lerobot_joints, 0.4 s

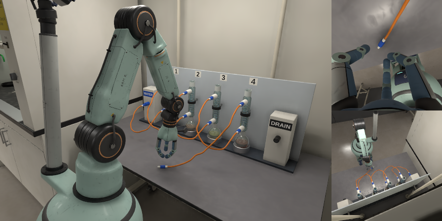R joints 4 13 136 14 29 129, 292 5 91, -8 11 -99, -82 -57 0, 31, tips 0 -51 147, 9 5 146, -8 5 147. Torso joints 264. Base. Camera -368 -545 629, 72 59 -35, 63 -77 -1
{"j1.pos": 3.8, "j2.pos": 12.7, "j3.pos": 135.8, "j4.pos": 13.9, "j5.pos": 28.6, "j6.pos": 129.0, "grip.pos": 22, "thumb_x.pos": 0.0, "thumb_y.pos": -50.9, "thumb_z.pos": 146.7, "index_x.pos": 8.9, "index_y.pos": 4.9, "index_z.pos": 146.4, "middle_x.pos": -8.3, "middle_y.pos": 4.7, "middle_z.pos": 146.6, "t1.pos": 263.8, "forward.pos": 0.0, "left.pos": 0.0, "turn_left.pos": 0.0}

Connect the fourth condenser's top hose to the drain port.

{"j1.pos": 2.2, "j2.pos": 17.4, "j3.pos": 136.5, "j4.pos": 18.5, "j5.pos": 22.3, "j6.pos": 130.1, "grip.pos": 22, "thumb_x.pos": 0.0, "thumb_y.pos": -51.0, "thumb_z.pos": 145.9, "index_x.pos": 8.9, "index_y.pos": 5.1, "index_z.pos": 146.4, "middle_x.pos": -8.1, "middle_y.pos": 4.8, "middle_z.pos": 146.5, "t1.pos": 263.7, "forward.pos": 0.1, "left.pos": 0.0, "turn_left.pos": 0.0}
